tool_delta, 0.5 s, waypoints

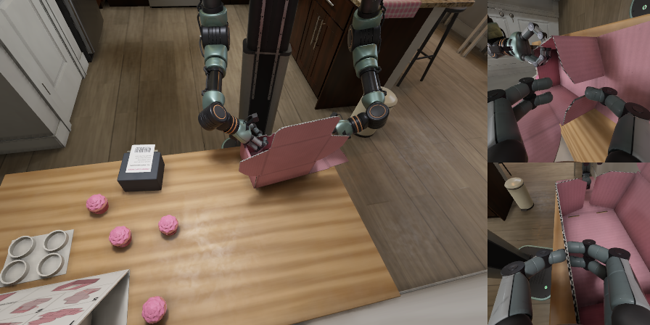R 119 666 584, 78 61 15, 20 0 -98, 0, tips 0 -11 128, 12 4 129, -12 5 130. L 281 645 565, -86 48 -14, 48 87 4, 44, tips 0 31 129, 12 -30 130, -12 -30 130. Base. Camera 1506, 5 81 59, 100 -6 0

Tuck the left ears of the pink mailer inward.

R495501504500500501500t500514491i500490493m500489493 L518496503499496497501t500500500i500500500m500500500 B500500500
